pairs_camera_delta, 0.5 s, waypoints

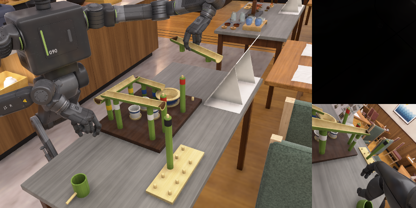R -254 107 1013, 6 84 54, 100 -8 1, 37, tips 15 21 125, 24 72 126, 6 73 125, -10 41 66, -22 39 59. L 173 -273 1279, 2 81 59, 80 -37 47, 42, tips 15 -17 124, 24 -74 126, 6 -74 125, -10 -42 56, -22 -42 51. Base. Camera 801, -6 -84 -54

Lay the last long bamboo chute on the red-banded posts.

R: position x=+0 y=+0 z=+0 rotation rx=+0.1 ry=+0.0 rz=-0.1 thumb thumb_x=+0 thumb_y=+0 thumb_z=+0 index index_x=+0 index_y=+0 index_z=+0 middle middle_x=+0 middle_y=+0 middle_z=+0 ring ring_x=+0 ring_y=+0 ring_z=+0 little little_x=+0 little_y=+0 little_z=+0 | L: position x=-56 y=+29 z=-86 rotation rx=+2.0 ry=+26.4 rz=+17.6 grip=-15 thumb thumb_x=+0 thumb_y=-13 thumb_z=-2 index index_x=-1 index_y=+6 index_z=-1 middle middle_x=+1 middle_y=+6 middle_z=-1 ring ring_x=+0 ring_y=+1 ring_z=+0 little little_x=+0 little_y=+0 little_z=+0 | base forward=+0 left=+0 turn_left=+0.0
